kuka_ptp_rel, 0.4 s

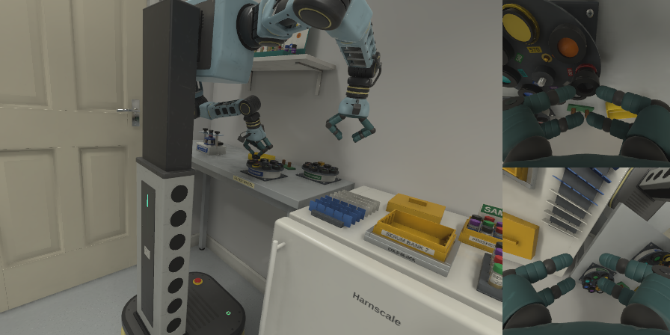R joints 93 124 -109 135 80 -70 -108, 271 -422 1048, 15 9 -99, -50 87 0, 30, tips 18 -23 109, 19 23 109, -19 22 109, -19 -23 109. L joints 18 11 -79 109 -3 -98 -12, 302 -40 919, 40 0 -91, 0 100 0, 22, tips 19 19 110, 19 -20 110, -19 -11 104, -19 8 104. Torso joints 856. Base. Camera -475 -759 1130, 69 68 -25, 71 -69 11

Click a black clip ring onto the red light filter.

R: GRIP(30.3)
L: PTP_REL {A1 -0.51, A2 0.29, A3 -0.48, A4 -1.50, A5 -0.54, A6 1.84, A7 0.54}
L: GRIP(7.5)
